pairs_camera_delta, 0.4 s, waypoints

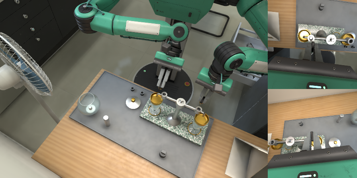R 111 -20 787, -28 93 25, -92 -34 21, 7. L 270 39 758, -13 69 71, -84 -46 29, 7. Base. Camera 925, 0 -54 -84

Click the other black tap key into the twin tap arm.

R: position x=+22 y=+16 z=+4 rotation rx=+0.0 ry=+2.8 rz=+4.2 grip=-7 | L: position x=-2 y=+20 z=-5 rotation rx=-0.6 ry=-2.6 rz=-4.3 grip=-7 | base forward=+0 left=+0 turn_left=+0.0
